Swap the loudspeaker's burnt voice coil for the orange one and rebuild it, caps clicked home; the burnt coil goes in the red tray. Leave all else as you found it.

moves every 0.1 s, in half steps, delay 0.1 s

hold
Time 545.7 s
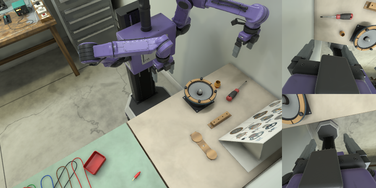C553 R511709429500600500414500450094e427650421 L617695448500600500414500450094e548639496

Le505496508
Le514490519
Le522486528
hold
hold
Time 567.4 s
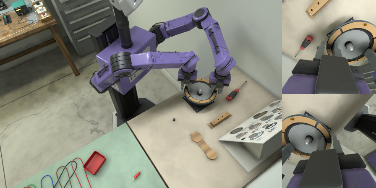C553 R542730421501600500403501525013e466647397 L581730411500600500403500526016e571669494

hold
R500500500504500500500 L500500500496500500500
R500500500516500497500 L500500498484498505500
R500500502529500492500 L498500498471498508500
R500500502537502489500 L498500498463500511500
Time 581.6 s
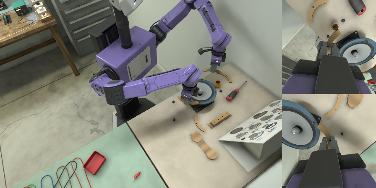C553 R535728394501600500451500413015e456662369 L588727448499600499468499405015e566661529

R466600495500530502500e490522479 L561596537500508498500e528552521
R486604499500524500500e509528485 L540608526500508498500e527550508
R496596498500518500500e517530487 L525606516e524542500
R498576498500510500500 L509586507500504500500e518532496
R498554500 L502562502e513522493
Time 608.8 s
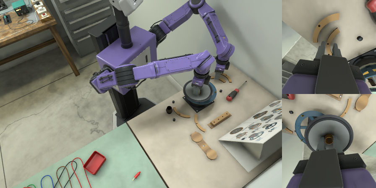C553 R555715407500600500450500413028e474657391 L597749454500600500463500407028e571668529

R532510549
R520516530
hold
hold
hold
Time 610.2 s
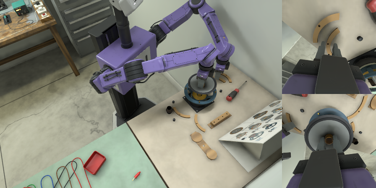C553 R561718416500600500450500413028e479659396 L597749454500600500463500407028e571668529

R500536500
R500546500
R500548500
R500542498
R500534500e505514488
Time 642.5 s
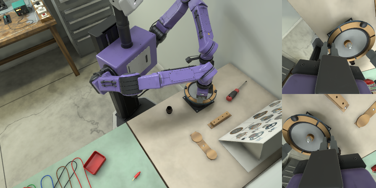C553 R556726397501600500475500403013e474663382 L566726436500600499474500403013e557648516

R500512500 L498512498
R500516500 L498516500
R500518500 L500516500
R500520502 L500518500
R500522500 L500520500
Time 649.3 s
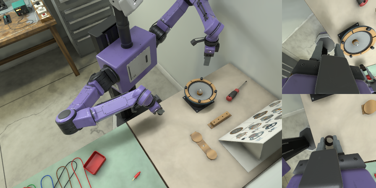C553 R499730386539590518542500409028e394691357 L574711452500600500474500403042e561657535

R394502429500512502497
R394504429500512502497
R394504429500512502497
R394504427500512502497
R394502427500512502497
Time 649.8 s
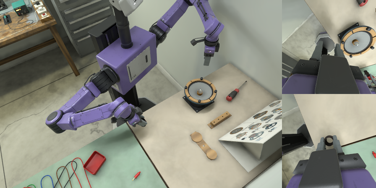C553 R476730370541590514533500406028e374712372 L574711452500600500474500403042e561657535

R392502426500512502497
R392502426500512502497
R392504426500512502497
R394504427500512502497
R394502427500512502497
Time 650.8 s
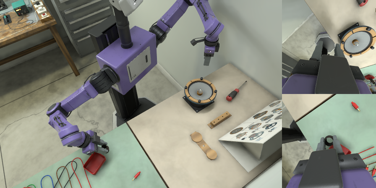C553 R429731337543590507515500401028e363723392 L574711452500600500474500403042e561657535

R428524452498510502497e501514508
R452530470e503518506
R477524484500504502500e504514502
hold
hold
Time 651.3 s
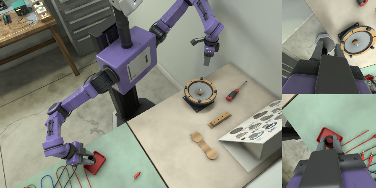C553 R416736328543590504510500400028e363726394 L574711452500600500474500403042e561657535

R500500500500500500497
R500500500500500500497
R500500500500500500497
R500500500500500500497
R500500502500500500497
R500500502500500500497
R500500500500500500497
R500500500500500500497
R500500500500500500497
R500508504500500500497
R501518506500500500497
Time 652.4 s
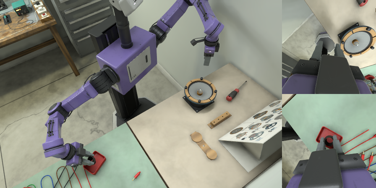C553 R416736328543590504509500400028e363726394 L574711452500600500474500403042e561657535

R501530508500500500497
R501538506
R500538504
R500534502
R500520502
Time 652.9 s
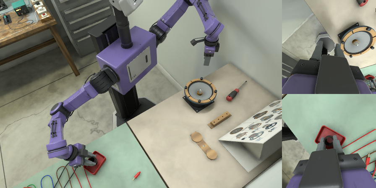C553 R416744329543590504509500400028e364731397 L574711452500600500474500403042e561657535

R500510500
R500502500500500500497
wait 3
R500500500500500500497
R500500500500500500497
R500500500500500500497
R500500500500500500497
R500500500500500500497
R500500500500500500514
hold
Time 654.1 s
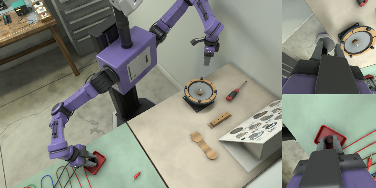C553 R416745329543590504509500400028e364731397 L574711452500600500474500403042e561657535

hold
hold
R500486500
R500458500
R501426508e491460483
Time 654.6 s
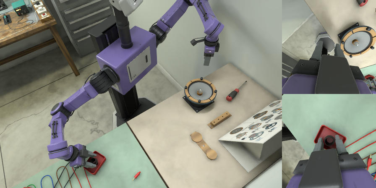C553 R416742329543590504509500400042e364730397 L574711452500600500474500403042e561657535

R502400518e487450485
R506400543
R510418571
R513448583
R512476575
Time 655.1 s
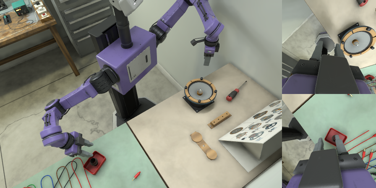C553 R417723340543590503509500400042e360721399 L574712452500600500474500403042e561657535

R507492553
R504500526
hold
hold
hold
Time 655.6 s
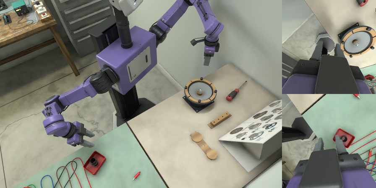C553 R418723347543590504509500400042e358721403 L574711452500600500474500403042e561657535

hold
hold
hold
hold
hold
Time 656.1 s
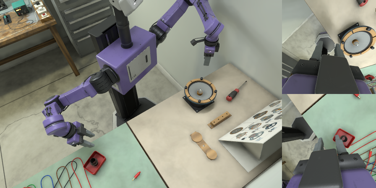C553 R418723347543590504509500400042e358721403 L574711452500600500474500403042e561657535

hold
hold
hold
hold
hold
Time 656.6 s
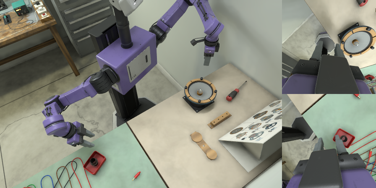C553 R418723347543590504509500400042e358721403 L574711452500600500474500403042e561657535

done
